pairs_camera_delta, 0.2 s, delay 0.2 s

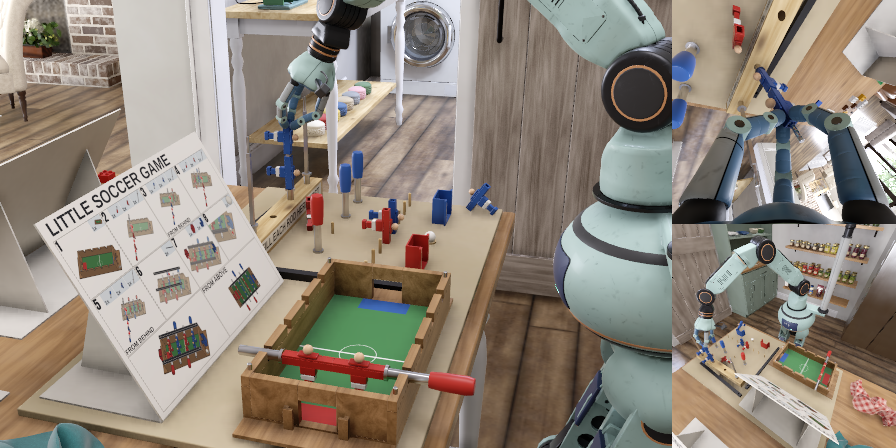R -90 -205 1634, -40 80 45, -88 -48 6, 7, tips 0 -7 146, 14 7 145, -11 5 145. Base. Camera 661, -2 -92 -39

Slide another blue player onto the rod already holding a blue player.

position x=+0 y=+4 z=+1 rotation rx=+0.0 ry=+0.0 rz=+0.1 grip=+5 thumb thumb_x=+0 thumb_y=-3 thumb_z=+0 index index_x=+3 index_y=+2 index_z=+0 middle middle_x=-3 middle_y=+2 middle_z=+0 | base forward=+0 left=+0 turn_left=+0.0
